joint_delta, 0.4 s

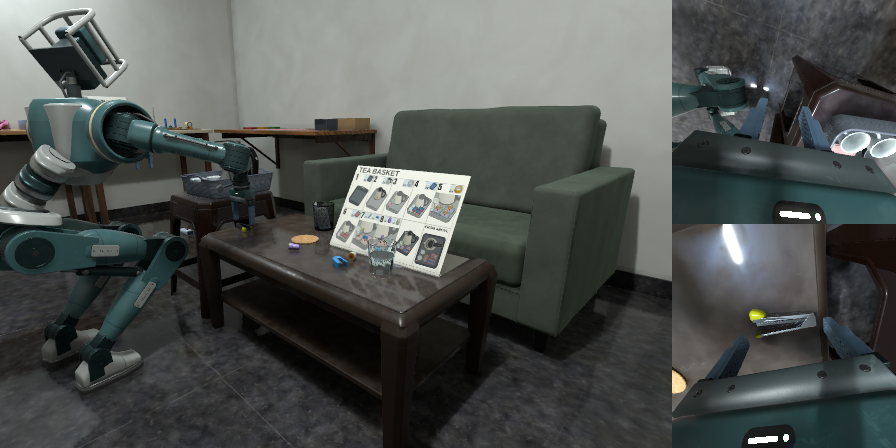R joints 68 49 -86 97 -106 80 -121, 461 -243 443, 0 0 -100, 18 98 0, 104. L joints 85 62 -73 126 95 -102 -35, 359 242 637, 0 0 -100, 99 -15 0, 45. Torso joints 17. Base. Camera -555 -1354 817, 81 53 -26, 55 -84 -1

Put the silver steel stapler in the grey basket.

R474488490477480468498500
